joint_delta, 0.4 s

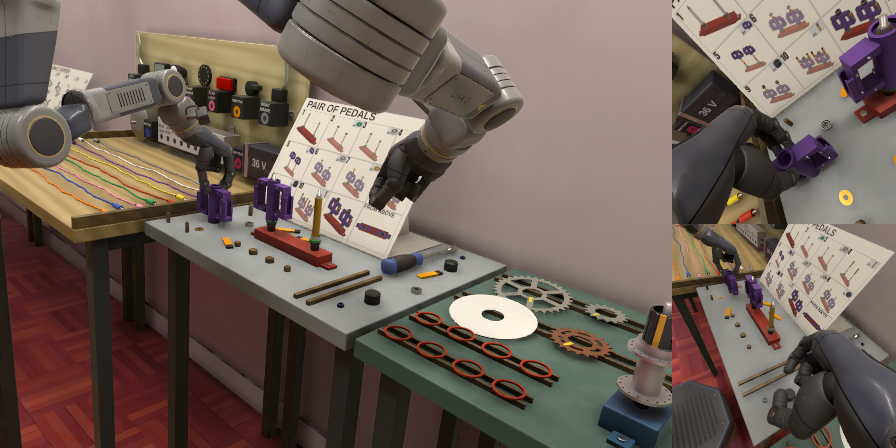R joints 93 68 -104 95 112 -65 -39, 355 -280 178, -31 36 -88, 76 65 0, 11, tips 18 29 106, 18 65 108, 7 43 74, -10 40 66, -21 39 60. L joints 75 -12 -60 105 2 -64 -22, 437 216 79, 0 0 -100, -100 4 0, 18, tips 15 -30 124, 24 -64 125, 6 -63 125, -10 -40 63, -21 -39 57. Torso joints 690. Base. Camera -260 -757 390, 72 63 -30, 68 -73 9

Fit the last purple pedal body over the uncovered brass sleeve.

R500500500500500500500501t500500500i499501500m500500499r500500500l500500500 L498519479526497466530485t502480493i498511497m499509496r500500495l500500497 B500500500
